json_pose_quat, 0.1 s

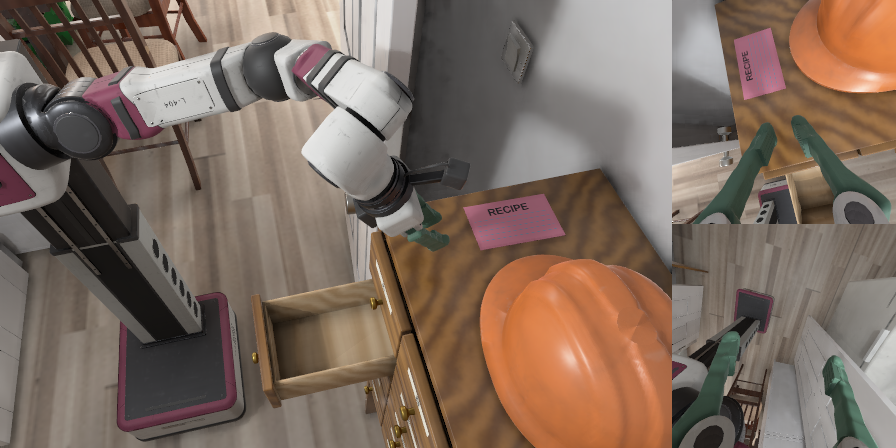R 271 -287 1381, 0 0 -100, 0 -100 0, 100. L 345 652 1315, 3 55 -83, 100 -4 1, 20. Camera 669 470 1863, -55 9 -83, 21 98 -3
{"right": {"position": [0.271, -0.287, 1.381], "rotation": [0.001, -1.000, 0.000, 0.000], "gripper": 0.100}, "left": {"position": [0.345, 0.652, 1.315], "rotation": [0.198, -0.691, -0.662, -0.212], "gripper": 0.020}}

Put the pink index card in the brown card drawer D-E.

{"right": {"rotation": [0.000, -1.000, 0.000, 0.000]}, "left": {"position": [0.336, 0.700, 1.323], "rotation": [0.225, -0.682, -0.656, -0.232]}}
